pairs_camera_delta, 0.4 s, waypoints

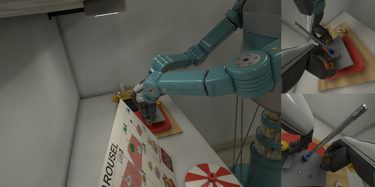R 12 54 930, 13 89 44, -97 2 24, 31, tips 15 24 125, 24 70 126, 7 70 125. L 38 103 820, 13 89 43, 49 32 -81, 30, tips 15 -24 124, 24 -69 125, 6 -69 125. Base. Camera 1338, -13 -89 -44

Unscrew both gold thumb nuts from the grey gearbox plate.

R: position x=+0 y=+0 z=+1 grip=-22 thumb thumb_x=+0 thumb_y=+12 thumb_z=+0 index index_x=+0 index_y=-12 index_z=+0 middle middle_x=+0 middle_y=-12 middle_z=+0 | L: grip=-19 thumb thumb_x=+0 thumb_y=-11 thumb_z=+0 index index_x=+0 index_y=+10 index_z=+0 middle middle_x=+0 middle_y=+11 middle_z=+0 | base forward=+0 left=+0 turn_left=+0.0
